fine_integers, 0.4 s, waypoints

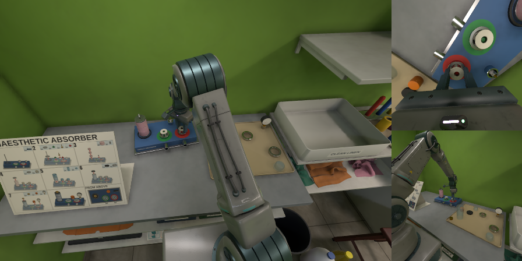R 618 116 77, 1 0 -100, 71 71 1, 32. Base. Camera 2 139 723, 67 -10 -73, -15 -99 0
61760,11643,7687,12044,28965,85,3186,0,0,0

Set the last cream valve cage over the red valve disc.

61756,11625,7684,12079,29045,63,5086,-5,0,-7
